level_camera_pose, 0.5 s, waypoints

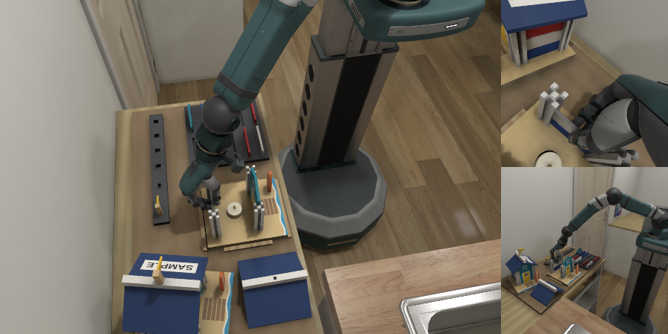R -86 784 425, 33 94 -12, -92 28 -29, 3, tips 15 37 125, 21 56 125, 4 54 126. Base. Camera 1741, 0 83 56, 100 -1 0
R479696356533594488408528471003t500500500i500500500m500500500 B500500500

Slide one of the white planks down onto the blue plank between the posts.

R479698356533594488409528471013t500494500i500506500m500506500
